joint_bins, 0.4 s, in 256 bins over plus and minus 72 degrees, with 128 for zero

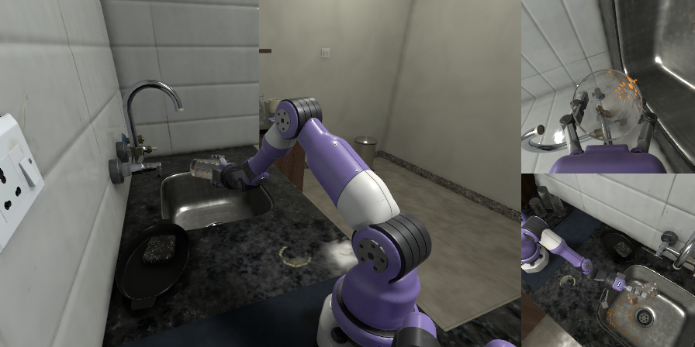R joints 32 51 95 -1 -44 102, 479 -292 106, 84 -51 -20, -5 29 -96, 62. Camera 39 317 442, 38 -82 -43, -91 -42 0

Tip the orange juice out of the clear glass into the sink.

126 114 133 130 154 79 161
